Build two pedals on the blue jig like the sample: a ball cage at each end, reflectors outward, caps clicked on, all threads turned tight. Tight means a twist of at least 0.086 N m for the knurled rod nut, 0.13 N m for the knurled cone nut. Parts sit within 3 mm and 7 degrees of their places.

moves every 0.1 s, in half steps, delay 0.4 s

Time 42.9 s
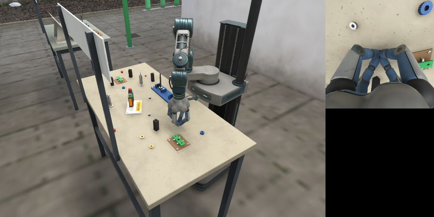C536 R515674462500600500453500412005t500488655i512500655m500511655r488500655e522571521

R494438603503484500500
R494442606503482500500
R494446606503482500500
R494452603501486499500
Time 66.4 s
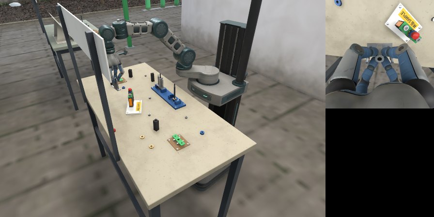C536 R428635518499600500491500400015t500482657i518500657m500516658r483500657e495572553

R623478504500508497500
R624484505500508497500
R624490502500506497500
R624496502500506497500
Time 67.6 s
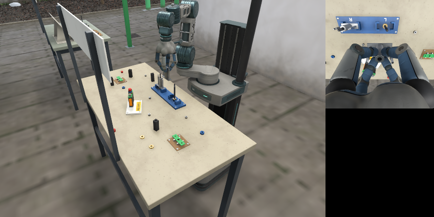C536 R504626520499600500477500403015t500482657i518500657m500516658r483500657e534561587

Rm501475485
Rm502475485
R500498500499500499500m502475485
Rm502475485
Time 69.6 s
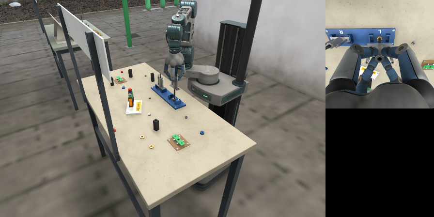C536 R511642520500600500476500403015t500482657i518500657m500516658r483500657e533560587

R500538500m503474484
R500522500m503474484
R500508500m503474484
R500502500m503474484
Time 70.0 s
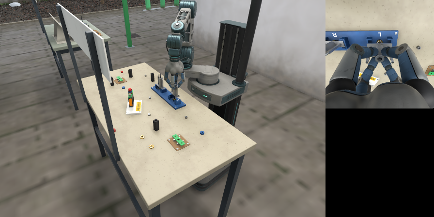C536 R511654520500600500476500403015t500482657i518500657m500516658r483500657e532560582

Rm503474484
Rm503474484
R500500500m503474484
Rm503474484
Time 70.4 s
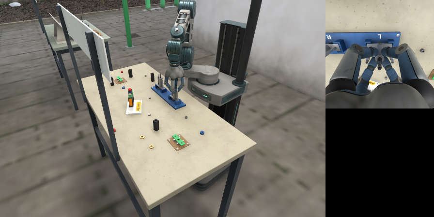C536 R511660520500600500476500403015t500482657i518500657m500516658r483500657e531559580

Rt501515492m503473483
Rt501515492m503473483
Rt501515492m503473483
Rt501515492m503473483
Rt501515492i483500491m503473483
Rt501515492m503473483
Rt501514493m503475484r522500488
Rt500507497i492500497m502487494r511500495
R500502500t500499500i501500500m500501500r499500500
Rt500498500i502500500m500503500r498500500
Rt500496500i504500500m500504500r496500500
Rt500493500i508500500m500509500r491500500
Rt500492500m500508500
Rt500496500i504500500r494500500
Rm500502500r498500500
hold
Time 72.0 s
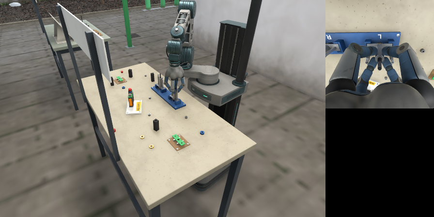C536 R511660520500600500476500403022t500479657i521500657m500520658r480500658e531559580

R500492500
R500480500
R500460500
R500440500
R500432500
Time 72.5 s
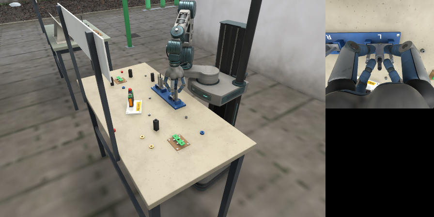C536 R511660520500600500476500403034t500473657i527500657m500527658r473500658e531559580

R500438500e504498518
R500452500e501496510
R501468501
R501482499
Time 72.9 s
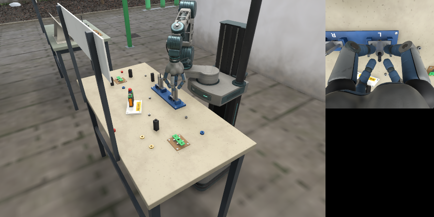C536 R511652520500600499476500403034t500473657i527500657m500526658r473500658e533560584

hold
hold
hold
Rt500496502i506500502m500504501r494500502
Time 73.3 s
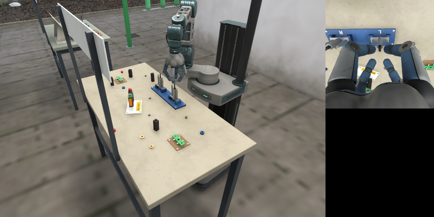C536 R511641520500600500476500403034t500473657i527500657m500526658r473500658e534560587

Rt500479506i527500506m500522505r473500506
Rt500458505i558500502m500546505r442500502
Rt500445500i583500485m500554501r417500485
Rt500456495i573500477m500549495r435500482
Rt500472494r461500483
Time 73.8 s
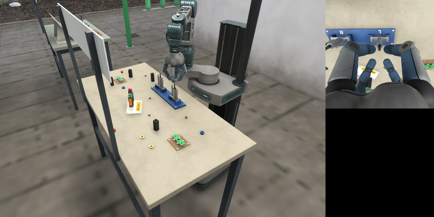C536 R511640520500600500476500403035t500473658i527500658m500527658r473500658e534560587

Rr483500489
Ri509500493r487500489
Rt500499499m500501499r490500491
R494500491t500511500m500489500r493500494
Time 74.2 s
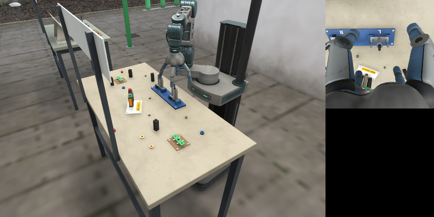C536 R511640520500600500476500403150t500415660i610500649m500584661r393500651e534560587

R489502477t500512500
R481504454500504500500t500511500m500489500
R473508432500510500500t500511499m500490499
R466512413500516500500t500511499m500490499
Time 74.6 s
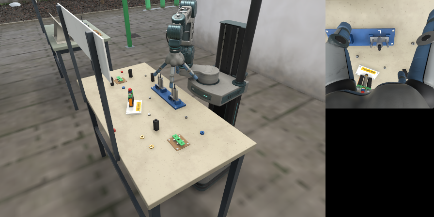C536 R511640520500600500476500403160t500407658i623500639m500593658r379500641e534560587

R461514399500522500500t500511500m500490500
R457514392499526501500t500512500m500489500
R458516390500528503500t500513500m500488500e464518393
R458520393499530501500t500512500m500489500
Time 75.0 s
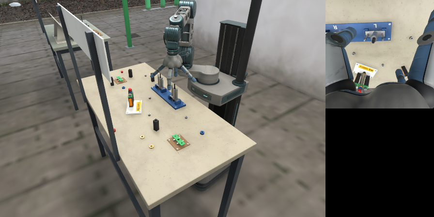C536 R507641511501600500473500404139t500421658i624500638m500580658r376500638e530559577

R458524393499528501500t500512500m500489500
R458526393499526501500t500512500m500488500
R461528399499522501500t500512500m500488500
R467530417497516503500t500512500m500488500
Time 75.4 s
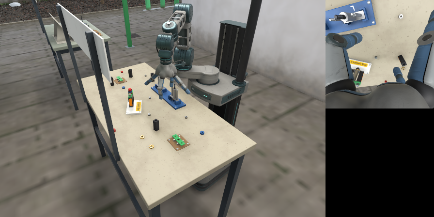C536 R498644488501600501456501410111t500437657i624500638m500567658r376500638e522560553

R474532436497510503500t500512500m500488500
R482530456t500512500m500488500
R489526477t500511500m500487500
R494516491t500505500m500487500
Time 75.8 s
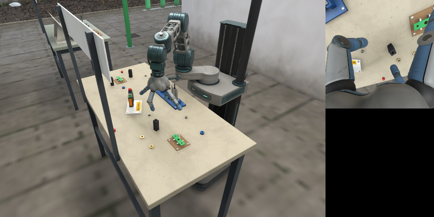C536 R489650466501600501439502420083t500452657i624500638m500554658r376500638e515567530

Rm500497499
Rt500508497i499500501m500489496r502500502
Rt500501500i500500499m500498500r501500500
Rt500506498i499500501m500489497r501500501
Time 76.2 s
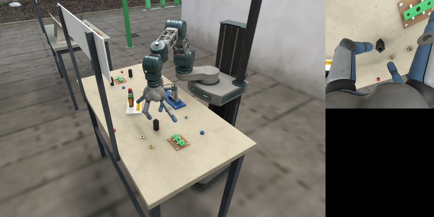C536 R485656456500600501436500423055t500466657i624500638m500540658r376500638e512572520

R500508500500502500500t500509497i495500504m500483494r504500504
R501522501500504500500t500499501i501500499m500501501r499500499
R501536501500504500500t500495502
R501546501500504500500
